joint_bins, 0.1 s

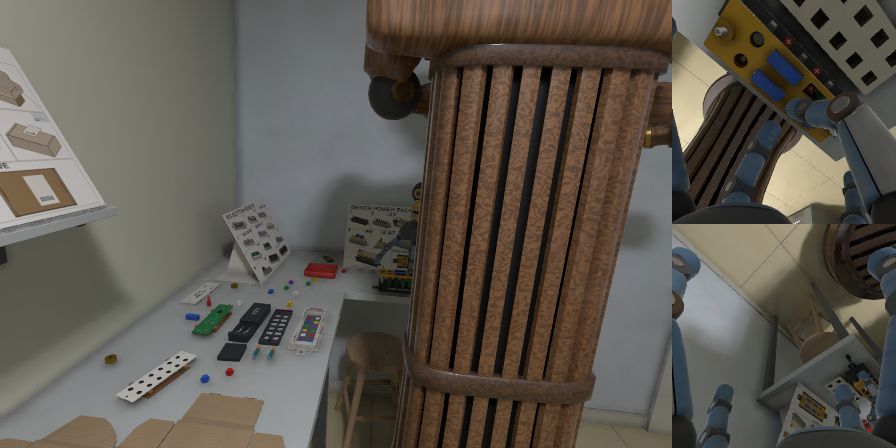R joints 81 88 -106 140 76 -81 -30, 428 -350 287, 0 0 -100, 0 100 0, 195, tips 0 -110 179, 109 0 179, 0 109 179, -109 0 179. L joints -74 87 132 123 -64 -54 120, 446 108 101, 0 8 -100, 100 -7 0, 17, tips 0 17 178, 125 -1 172, 0 -19 179, -127 0 172. Torso joints 493. Base. Camera -856 294 553, 97 7 -23, 9 -100 4

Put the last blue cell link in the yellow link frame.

128 128 128 128 128 128 128 255 128 128 128 128 128 128 128 128 128 128 128 128 132 124 128 134 135 122 116 27 128 131 128 130 128 126 128 126 128 126 128 126 128 128 128 128
